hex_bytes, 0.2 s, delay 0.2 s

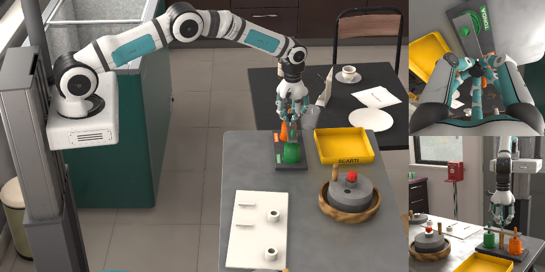R 255 1183 1818, 1 100 0, -28 0 96, 23, tips 0 -20 146, 19 -6 146, 11 15 146, -11 15 146, -19 -6 146. Base. Camera 1340, -2 57 82, 100 4 0

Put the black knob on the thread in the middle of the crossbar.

8067FD83A800800800F35800800800800800800800800800800800800800800800800800800
